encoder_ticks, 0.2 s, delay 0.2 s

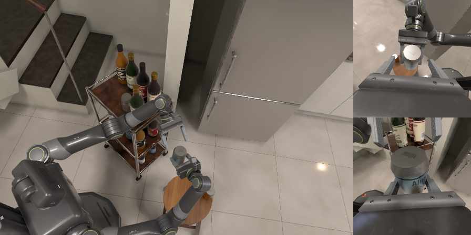R joints 62 30 79 90 -99 -38, 633 -144 935, 13 87 -47, 99 -15 0, 65. L joints 97 3 37 69 -103 -51, 638 -106 1024, -11 -76 -64, -99 15 0, 92. Torso joints 434. Camera 257 -437 2060, 38 36 -85, 79 -61 10
2750,2385,2943,3073,924,1617,65,3152,2079,2463,2833,873,1471,92,434

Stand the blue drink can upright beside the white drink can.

2750,2385,2944,3074,924,1618,55,3118,2032,2491,2796,905,1476,82,434
